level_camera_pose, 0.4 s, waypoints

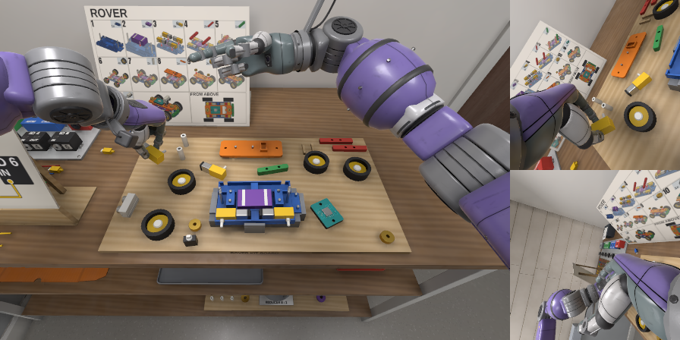R -63 161 364, -67 -20 -72, -73 35 58, 52, tips 15 1 124, 15 92 125, 7 44 75, -10 41 66. L -221 353 354, -25 97 4, -42 -7 -90, 5, tips 14 -32 124, 17 -60 126, 6 -44 64, -10 -42 57. Base. Head 0 50. Camera 1255, 0 77 64, 100 0 0
R484540341433480428427535558052t500500500i500500500m500500500r500500500 L445588338475597504458493410005t500500500i500500500m500500500r500500500 B500500500 E500500

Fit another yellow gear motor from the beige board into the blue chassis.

R484540341433480428427535558051i500499500r500500499 L448581337465592519436491424000t504473489i504528487m500499498r500499499
